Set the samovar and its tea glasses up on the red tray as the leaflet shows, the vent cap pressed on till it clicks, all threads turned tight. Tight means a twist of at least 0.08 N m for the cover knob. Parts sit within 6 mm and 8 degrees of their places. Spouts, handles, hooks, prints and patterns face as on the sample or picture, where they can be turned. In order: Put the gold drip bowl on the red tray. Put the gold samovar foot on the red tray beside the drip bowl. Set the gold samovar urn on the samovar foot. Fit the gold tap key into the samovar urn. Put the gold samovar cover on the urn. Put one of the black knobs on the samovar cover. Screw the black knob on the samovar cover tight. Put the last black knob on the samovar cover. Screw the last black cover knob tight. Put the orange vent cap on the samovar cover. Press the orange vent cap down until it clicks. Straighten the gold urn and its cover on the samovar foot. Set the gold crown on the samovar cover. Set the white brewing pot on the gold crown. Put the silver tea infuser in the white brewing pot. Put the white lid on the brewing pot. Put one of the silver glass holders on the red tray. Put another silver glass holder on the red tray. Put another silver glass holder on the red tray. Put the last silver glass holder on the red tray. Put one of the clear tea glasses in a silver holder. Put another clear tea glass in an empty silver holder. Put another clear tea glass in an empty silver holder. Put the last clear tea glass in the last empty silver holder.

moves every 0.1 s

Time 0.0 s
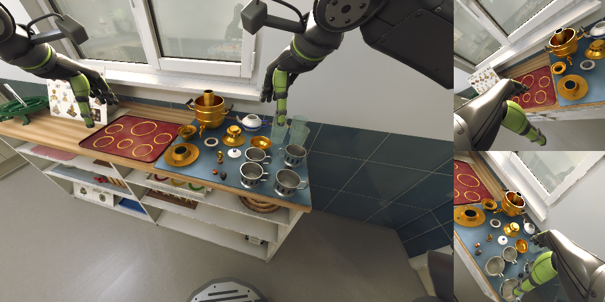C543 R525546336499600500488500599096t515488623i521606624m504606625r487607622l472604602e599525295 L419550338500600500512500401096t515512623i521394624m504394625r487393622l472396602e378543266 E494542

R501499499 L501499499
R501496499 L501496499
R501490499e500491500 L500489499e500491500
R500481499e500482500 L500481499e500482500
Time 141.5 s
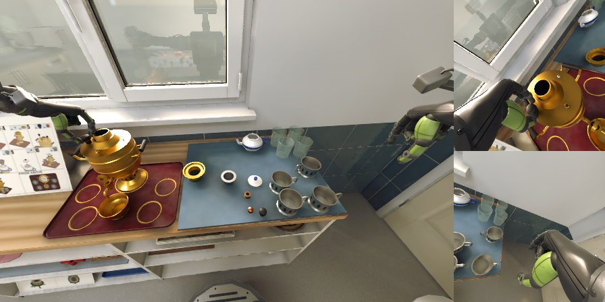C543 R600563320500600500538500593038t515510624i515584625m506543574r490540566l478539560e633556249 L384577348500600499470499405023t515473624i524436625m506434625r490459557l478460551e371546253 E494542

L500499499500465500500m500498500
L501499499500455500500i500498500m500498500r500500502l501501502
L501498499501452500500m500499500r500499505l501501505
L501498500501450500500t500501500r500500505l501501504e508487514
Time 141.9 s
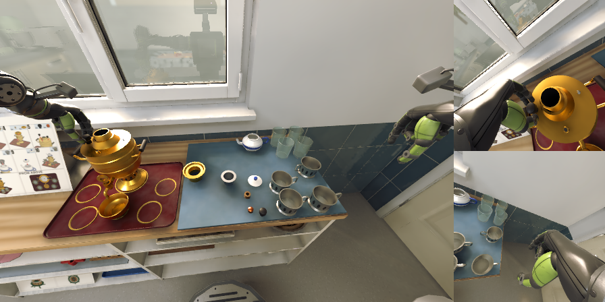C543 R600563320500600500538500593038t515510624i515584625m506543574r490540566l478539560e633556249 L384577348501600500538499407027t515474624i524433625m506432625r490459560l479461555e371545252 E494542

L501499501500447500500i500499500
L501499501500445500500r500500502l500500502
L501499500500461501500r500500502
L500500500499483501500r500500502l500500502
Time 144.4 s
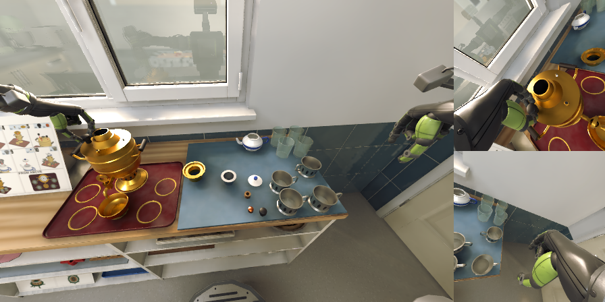C543 R600562320500600500538500593038t515510624i515584625m506543574r490540566l478539560e633556249 L384577348500600500464500407018t516470624i523437625m507437625r490459557l479459552e371546254 E494542

Li500505499
Lt500491498
Lt500496499i500502499m500502499
L499499498500498500500t500501500i499499500m500499500
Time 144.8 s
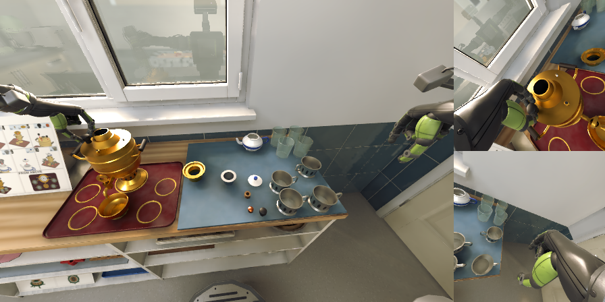C543 R600563320500600500538500593038t515510624i515584625m506543574r490540566l478539560e633556249 L384577348500600500464500407019t516470624i524437625m507437625r490458557l478458551e371546254 E494542

L499499498500494500500t500503500i499497500m500497500
L500499499501489501500t500503500i499496500m500497500
L500499499500477501500
L500499499500464500500i500498500m500498500r500501501l500501501
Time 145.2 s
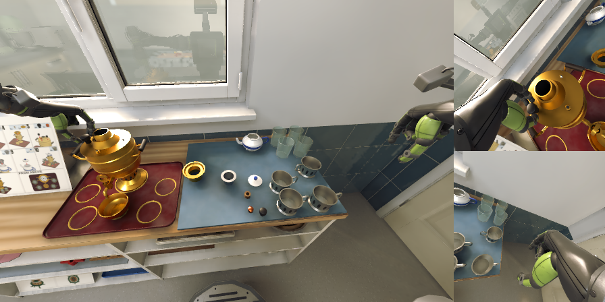C543 R600563320500600500538500593038t515510624i515584625m506543574r490540566l478539560e633556249 L383577347500600500483500402026t516473624i523433625m507433625r490458557l478458551e371546252 E494542

L501499500500455500500r500501504l501502503
L501499500500452500500l501502505e505488509
L502499500500450500500t499501500r500501507l500500504
L501499500500446500500l500500502
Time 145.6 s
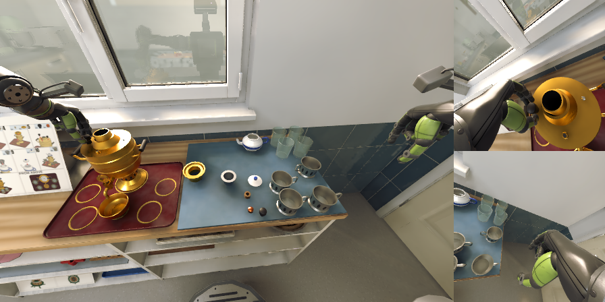C543 R600563320500600500538500593038t515510624i515584625m506543574r490540566l478539560e633556249 L384577348500600500549500413027t516474624i523432625m507432625r490460562l479460556e372542254 E494542

L501500501500447501500r500500504l500500502
L501499501500466501500e515489524
L501499499500487500500l500500502
L499499498
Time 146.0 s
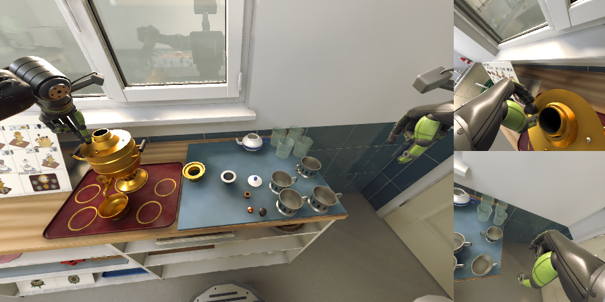C543 R600563320500600500538500593038t515510624i515584625m506543574r490540566l478539560e632556248 L384577348500600500586500448027t515474624i523432625m507432625r490460566l478460558e377539263 E494542

hold
Ll501500501
hold
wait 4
Lt500496500i501504500m500505500
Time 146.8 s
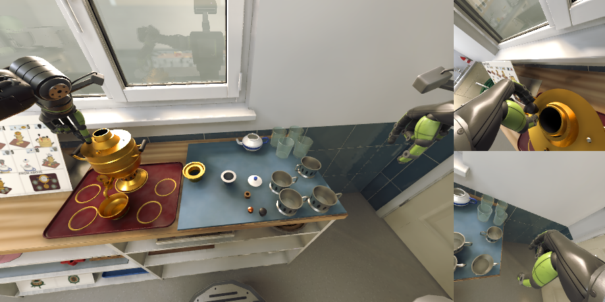C543 R600563320500600500538500593038t515510624i515584625m506543574r490540566l478539560e633556249 L384577348500600500586500448027t515474624i523432625m507432625r490460566l479460559e377539263 E494542

L499500500500502500500
L499500500500503500500i500504500m500505500
L500500499500506500500t500501500i499500500m500501500
L500500499500517500500t501493498i499503499m500503498r500500499l500500499
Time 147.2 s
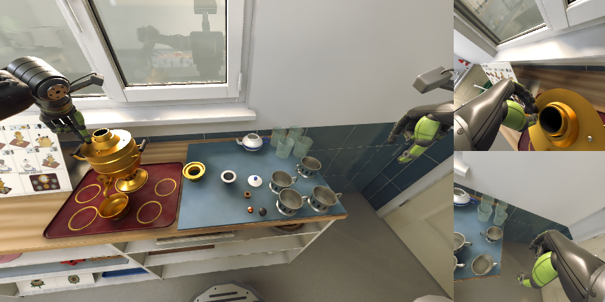C543 R600563320500600500538500593038t515510624i515584625m506543574r490540566l478539560e633556249 L384577348500600500583500444021t515472624i524436625m507436626r490460566l479460559e377539263 E494542

L499500499500530500500t502486496i499506498m499506497r500500497l500500497
L499499498500542500500t501483495i499508498m499507497
L499499498500549500500t500485496i499507498r500500497l501500498
L498499499500550499500t500484495i499508497m500508497r500500497l501499498e491509481
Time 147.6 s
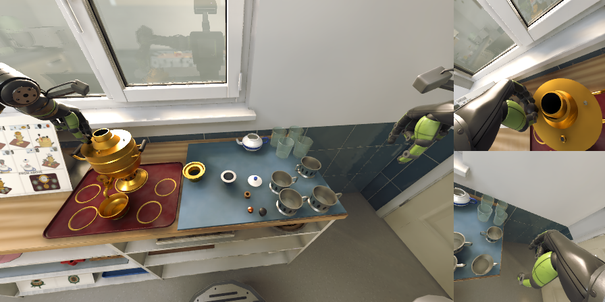C543 R600563320500600500538500593038t515510624i515584625m506543574r490540566l478539560e633556249 L384578348499600499539500408018t516469624i523437625m506436625r490460563l479460556e371544253 E494542

L498499499500548499500t500484495i499509497l501499498
L498499499501544500500i499508498r500500497l500500498
L499499500501539500500t500485495l500500498
L500498500501528500500i499507498r500499497l500500498
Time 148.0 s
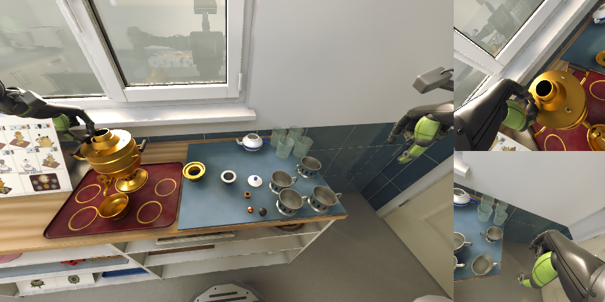C543 R600563320500600500538500593038t515510624i515584625m506543574r490540566l478539560e633556249 L383578348499600500476500403018t516469624i524437625m506437625r490460559l479460554e371547252 E494542

L500499500500514500500t499486496m500507498l500499498
L500499499500504500500t499489497i499505498m500505498r500499498
Lt498492498i499504499m500504499r500499498l500499499
Lt499493498l500499499
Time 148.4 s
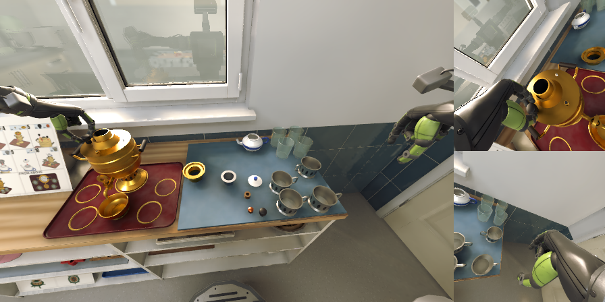C543 R600563320500600500538500593038t515510624i515584625m506543574r490540566l478539560e633556249 L383578348500600500464500407018t515470624i523437625m506436625r490459557l478459552e371547253 E494542

Lr499499499
L500499499t499495499i500503499m500503499
L500499499499499499500t500498500i500501500m500501500r500500501
L500498499499497499500t500501500i500499500m500499500r501500500
L500498499500493500500t500503500i500497500m500497500
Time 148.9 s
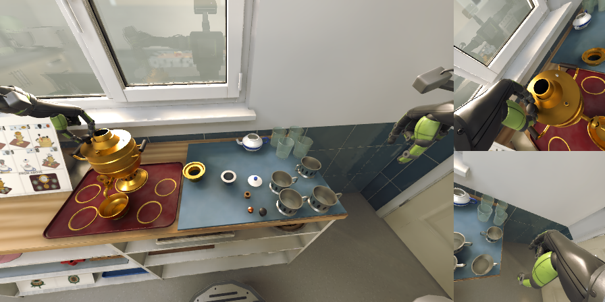C543 R600563320500600500538500593038t515510624i515584625m506543574r490540566l478539560e633556249 L383577348500600500466500406021t515471624i524436625m506435626r490458556l478458551e371547253 E494542

L500499499500488500500i500497500
L501499499500474500500m500498500e498495492
L501499499500461500500t500501500r499500503l500502503
L501498500500454500500t500501500i500499500m500499500r499501504l500501503
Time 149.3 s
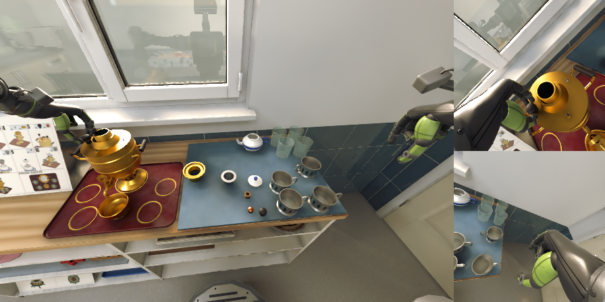C543 R600563320500600500538500593038t515510624i515584625m506543574r490540566l478539560e633556249 L384577348500600499501499400026t515473624i524433625m506432626r491458557l478458552e371545251 E494542

L501499500500451500500i500499500r500501507l500501503
L501500500500449500500r500501505l501503503e510486519
L501499501500446501500r500500504l501502504
L501498501500450501500r500500502
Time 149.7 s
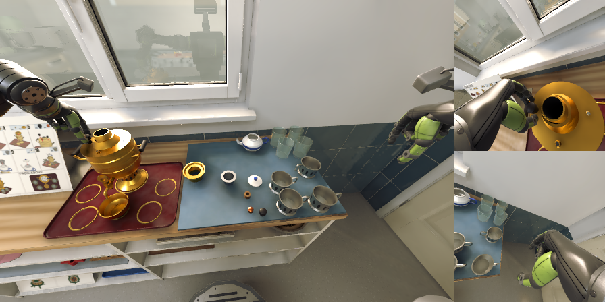C543 R600563320500600500538500593038t515510624i515584625m506543574r490540566l478539560e633556249 L384578348501600500569499428027t515474624i524432625m506432626r490460564l479462556e374540258 E494542

L501499500500470501500r500500502
Ll500500502
hold
L499499499500500499500
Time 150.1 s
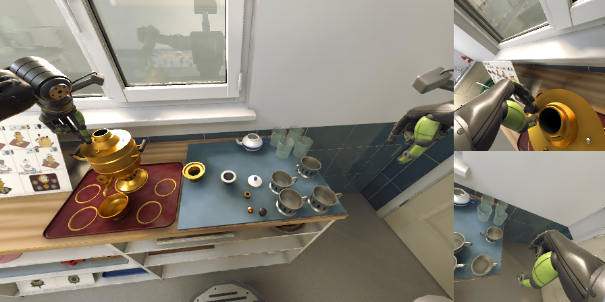C543 R600563320500600500538500593038t515510624i515584625m506543574r490540566l478539560e633556249 L384577348500600500586500449027t515474624i524432625m506432626r490460566l479461559e377539263 E494542

L500499499
Lt500496501i500505500m500505500
L501500500500501500500
L500500500500502500500t500495500m500505500
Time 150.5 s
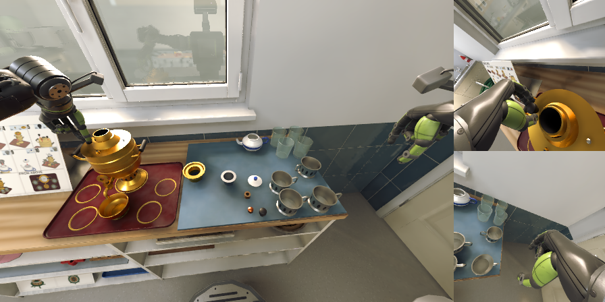C543 R600563320500600500538500593038t515510624i515584625m506543574r490540566l478539560e633556249 L384577348501600500586500449022t515471625i524435626m506435626r490460566l479461559e377539264 E494542

L500500499500504500500t501497499i500501499m500501499
L500500499500508500500t501493497i499502499m500502498r500500498l500499498
L500500499500519500500t501492497i499503499m500503498r500500497l501499497
L499499499500532500500t500491497i499505499m500505498e488505478
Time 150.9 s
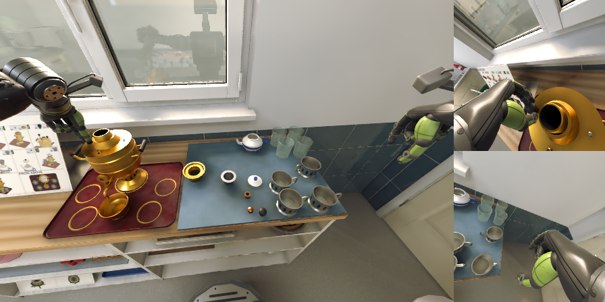C543 R600563320500600500538500593038t515510624i515584625m506543574r490540566l478539560e633556249 L384578348500600500577500436019t516470624i523436625m506435625r490460564l479461557e375540261 E494542

L499499498499544500500t500489497i499506498r500500497l501499498
L499499498500550499500t500488497i499506498m500506498r500500497l500500498
L498499499500550499500t500486496i499507498m500507498l500500498
L499499499500548499500t500484495i499508498m500508497r500500497l500500498
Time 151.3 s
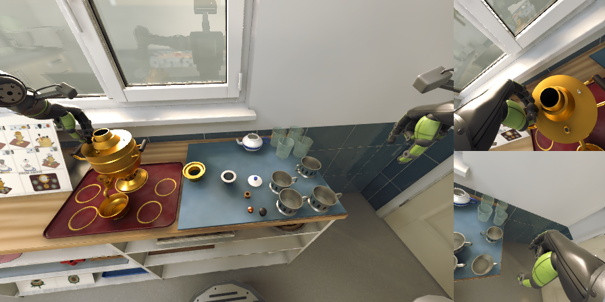C543 R600563320500600500538500593038t515510624i515584625m506543574r490540566l478539560e633556249 L384578348500600499518499402018t516469624i523436625m506436625r490460561l479460555e371544252 E494542

L499499500501543500500l500499498
L499499500501538500500t500485495r500499497l500499498
L500499500501525500500t500486496i499507498m499507498l500499498e503498508
L500499499500511500500
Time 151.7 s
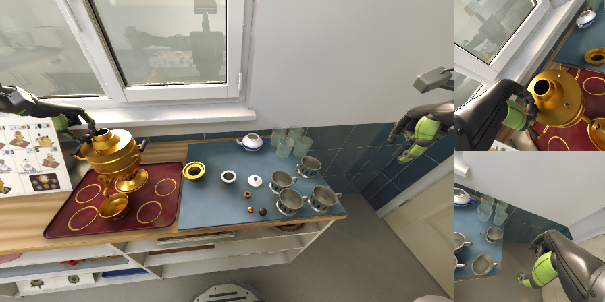C543 R600563320500600500538500593038t515510624i515584625m506543574r490540566l478539560e633556249 L384577348500600500466500406018t515469624i523437625m506436625r490459557l478459552e371546253 E494542

Lt499490497i500505498m500504498r499499499l500499499
L500499499t499492498i500504499m500503499
Lt499493498i500503499
Lt500497500i499502500m500502500
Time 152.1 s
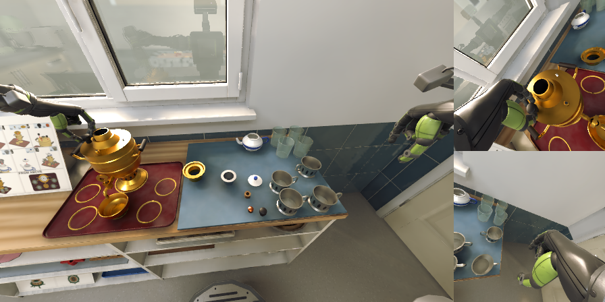C543 R600562320500600500538500593038t515510624i515584625m506543574r490540566l478539560e633556249 L384577348500600499464499407019t515470624i524436625m506436625r490458557l478458551e371545254 E494542

L500499499501498499500t501500500i499500500m500501500r501501500
L500499499501494499500t500502500i500498500m500498500
L500499499500490500500t500502500i500497500m500497500
L500499499500478501500
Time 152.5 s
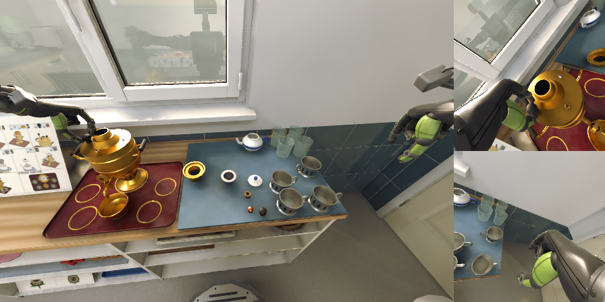C543 R600562320500600500538500593038t515510624i515584625m506543574r490540566l478539560e633556249 L384577348501600500471500404023t515472624i524434625m506434625r491459557l478458551e371545252 E494542

L500499499500464500500t500502500i500499500r500500501l500501501
L501498499500456500500i500499500m500499500r500501502
L501499500500452500500t500502500r499500505l501503504
L501499501500450500500r499500504l501502505
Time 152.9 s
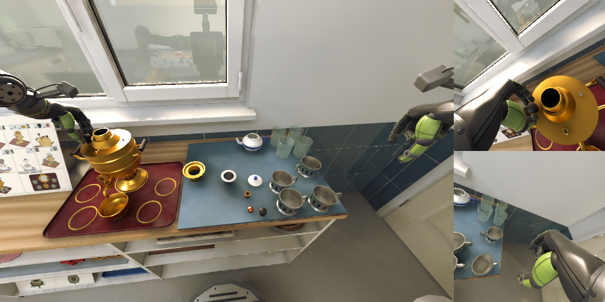C543 R600562320500600500538500593038t515510624i515584625m506543574r490540566l478539560e633556249 L384577348500600500540500408027t515474624i524432625m506432625r490460560l479461554e371543252 E494542

L501499501500447500500r500501503e514484526
L501499500500446501500r500500502l500500503
L501498500500463501500r500500502l500500503
L500500500500485500500r500500502l500500502
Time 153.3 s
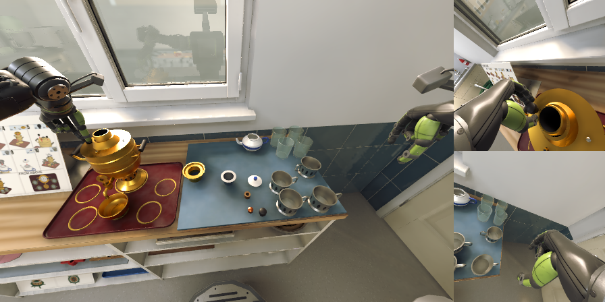C543 R600563320500600500538500593038t515510624i515584625m506543574r490540566l478539560e632556248 L384577348500600501585500448027t514474624i524432625m506432625r490460563l479461558e377538263 E494542

Lr500500502l500500502
Lr500500502
Lt500496500i500504500m501505500
L501500499499501500500t500495500
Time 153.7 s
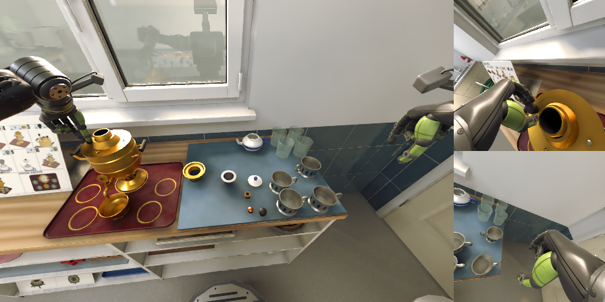C543 R600563320500600500538500593038t515510624i515584625m506543574r490540566l478539560e633556249 L384577348500600501586500449023t515472624i524434625m506434626r490460566l478461560e377538264 E494542

L501500499499502500500i500504500m500505500
L500500499499503500500t501496499i500501500m500502499
L500500499500505500500t501489496i499505498m499505497r500499498l501500498
L500500498500516500500t502484494i499508497m499508496r500500497
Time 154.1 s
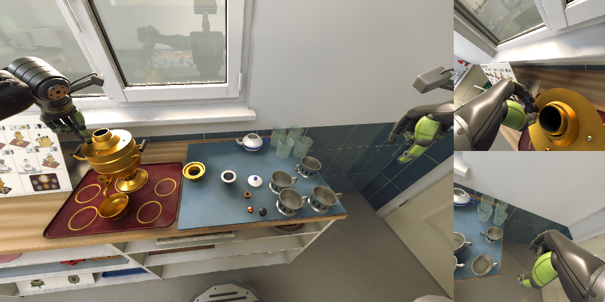C543 R600563320500600500538500593038t515510624i515584625m506543574r490540566l478539560e633556249 L384578348500600499582500442019t515469623i524435625m506436625r490459564l479461559e377539263 E494542

L499499499500529500500t501486496i499507498m500507497r500500497l501500497
L499499498500540499500t501484495i499509497m500508497r500500497e486508474
L499499498500549499500t501483495m500508497r500500497l501500497
L499499498500551500500r500500497
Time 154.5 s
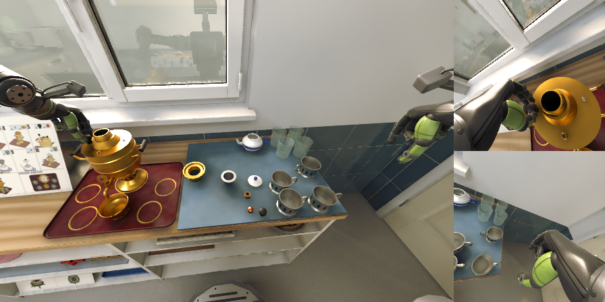C543 R600563320500600500538500593038t515510624i515584625m506543574r490540566l478539560e633556249 L384578348500600499532499405018t516468623i524436625m506436625r490460561l479461555e372542254 E494542

L499499499501549500500t500485495r500500497l500500498
L499499500501545499500r500499497l500500498
L499499500500540499500
L500499500500529500500t500486495i499508498m500507497l500499498
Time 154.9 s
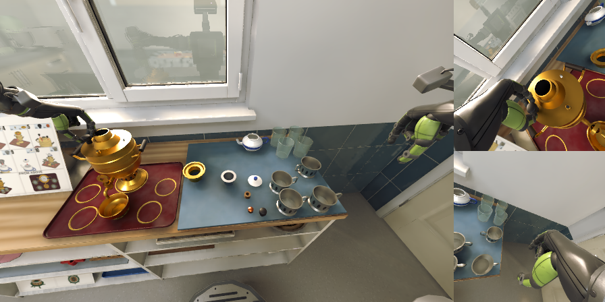C543 R600563320500600500538500593038t515510624i515584625m506543574r490540566l478539560e633556249 L384578348500600499471499404018t515469624i524436625m506436625r491459558l479461553e371546252 E494542

L500499499501515500500t500486496r499499498
hold
hold
L500499499t500487496i498507498m500506498r500498499l500499499
Lt500493498i499504499m500504499r500499500l500499500
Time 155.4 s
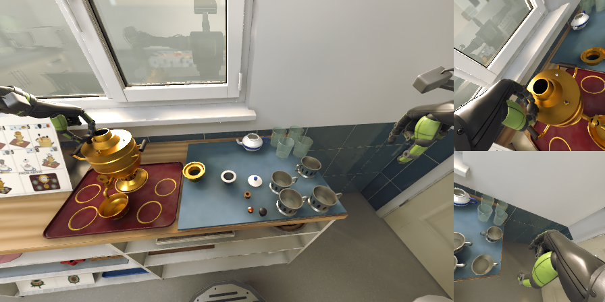C543 R600563320500600500538500593038t515510624i515584625m506543574r490540566l478539560e633556249 L384578348500600500463500407018t515469624i524436625m506436625r490458556l478459551e371547253 E494542

L500499499499499501500t500499500i500501500m500501500r500501500l500500501
L500498500499496501500t500502500i501498500m500498500l500501501e501495500
L500499500500491500500t500503500i500497500m500497500
L500499499500481500500
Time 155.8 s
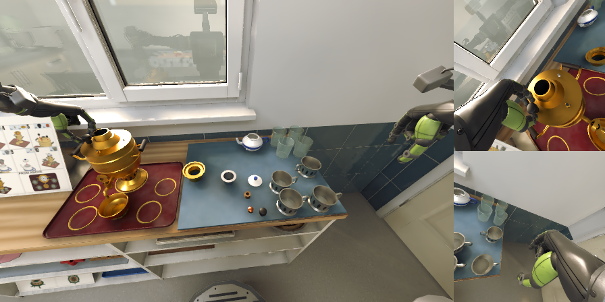C543 R600563320500600500538500593038t515510624i515584625m506543574r490540566l478539560e633556249 L383577348499600499473499404024t515472624i524433625m506434625r490459556l478460552e371545253 E494542

L500499499500467500500i500499500
L501499499500458500500t500501500r500501502l501500502
L501499500500453500500t500502500m500499500r500501506l501500503
L501499500500450500500i500499500e508486514
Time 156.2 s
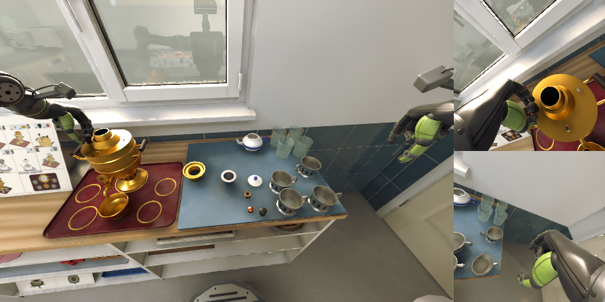C543 R600563320500600500538500593038t515510624i515584625m506543574r490540566l478539560e633556249 L384577348500600499535499406026t515473624i524433625m506433625r490460560l478460554e371544252 E494542

L501499501500447500500
L501498501501445501500r500499503l500500502
L501499500500457501500r500499503
L501499500500479500500r500500502l500500502
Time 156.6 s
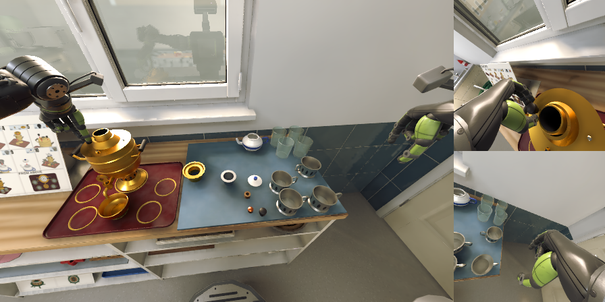C543 R600563320500600500538500593038t515510624i515584625m506543574r490540566l478539560e632556249 L384577348500600500585500448027t515474624i524432625m506432625r490459564l478460557e377538263 E494542

L499500499r500500502l500500502
hold
Lr500500501
Ll501500501
Lt500497500i500504500m500505500l501501501
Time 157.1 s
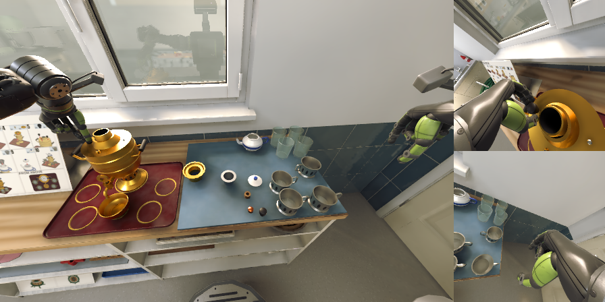C543 R600563320500600500538500593038t515510624i515584625m506543574r490540566l478539560e633556249 L384577348501600500586499449027t515474624i524432625m506432625r490460566l478460559e378538264 E494542

L500499499500501501500
L500499499500502501500i500504500
L500499499500503500500t500497501i499503500m500499500
L500499499500508500500t500502500i499500500m500501500e497499494
